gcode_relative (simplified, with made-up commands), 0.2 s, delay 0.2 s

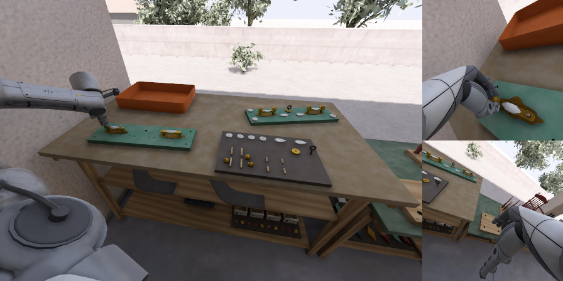R 501 -451 255, 0 0 -100, 100 0 0, 104, tips 9 -10 133, 25 112 135, 7 113 135, -11 113 131. L 453 783 67, -1 0 -100, -32 -95 1, 12, tips 16 -35 134, 25 -63 135, 6 -64 135, -11 -46 61. Base. Head 29 39. Camera 127 43 484, 68 38 -63, 49 -87 0

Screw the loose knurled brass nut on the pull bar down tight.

T2 G91 G1 X-0.6 Y0.4 Z-0.3 A0.0 B0.0 C-15.6 S0.0
